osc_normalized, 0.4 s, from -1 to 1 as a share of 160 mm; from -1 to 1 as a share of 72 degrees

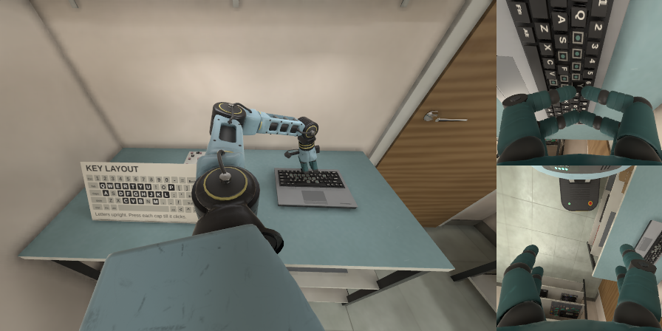R 286 -6 1236, 0 0 -100, 0 100 0, 112, tips 19 -66 131, 19 66 131, -19 66 131, -19 -66 131. L 453 552 853, 26 -6 -96, 20 98 0, 5, tips 19 10 110, 19 -11 110, -19 -6 108, -19 6 108. Base. Head 77 42. Camera 71 84 1375, 16 72 -68, 98 -22 0

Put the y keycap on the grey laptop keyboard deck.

[0.000, 0.000, 0.000, 0.000, 0.000, 0.000, -1.00, 0.000, 0.000, 0.000, 0.000, 0.000, 0.000, 0.000, 0.000, 0.000, 0.000, 0.000, 0.000, 0.080, -0.043, -0.088, -0.005, 0.002, -0.021, 1.00, 0.000, 0.000, 0.000, 0.000, 0.000, 0.000, 0.000, 0.000, 0.000, 0.000, 0.000, 0.000, 0.000, 0.000, 0.000, 0.000, 0.000]
